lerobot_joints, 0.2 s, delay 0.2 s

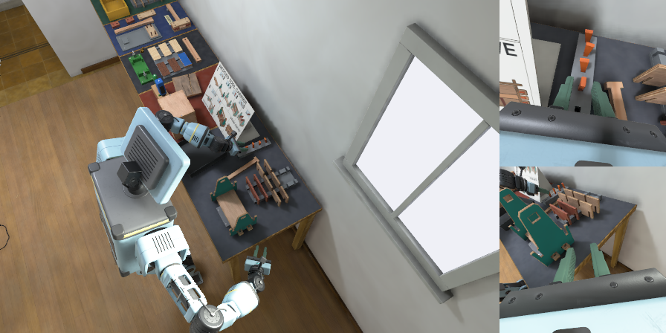R joints -3 106 -21 114 25 26 -131, 421 -371 191, 57 67 -47, 77 -64 1, 27. L joints 81 39 -93 84 -161 43 76, 655 234 67, 78 -5 -63, -7 -100 -1, 32. Torso joints 486. Base. Camera 165 -735 1791, 23 43 -87, 88 -48 0
{"right_j1.pos": -3.3, "right_j2.pos": 105.9, "right_j3.pos": -21.0, "right_j4.pos": 113.7, "right_j5.pos": 24.8, "right_j6.pos": 25.6, "right_j7.pos": -131.3, "right_grip.pos": 24, "left_j1.pos": 80.6, "left_j2.pos": 39.1, "left_j3.pos": -93.0, "left_j4.pos": 83.7, "left_j5.pos": -161.3, "left_j6.pos": 42.6, "left_j7.pos": 76.3, "left_grip.pos": 29, "t1.pos": 486.0, "forward.pos": 0.0, "left.pos": 0.0, "turn_left.pos": 0.0}

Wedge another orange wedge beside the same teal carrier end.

{"right_j1.pos": -3.2, "right_j2.pos": 105.9, "right_j3.pos": -21.0, "right_j4.pos": 113.7, "right_j5.pos": 24.8, "right_j6.pos": 25.6, "right_j7.pos": -131.3, "right_grip.pos": 24, "left_j1.pos": 80.4, "left_j2.pos": 37.9, "left_j3.pos": -94.2, "left_j4.pos": 81.2, "left_j5.pos": -162.3, "left_j6.pos": 41.0, "left_j7.pos": 77.6, "left_grip.pos": 29, "t1.pos": 485.9, "forward.pos": 0.0, "left.pos": 0.0, "turn_left.pos": 0.0}
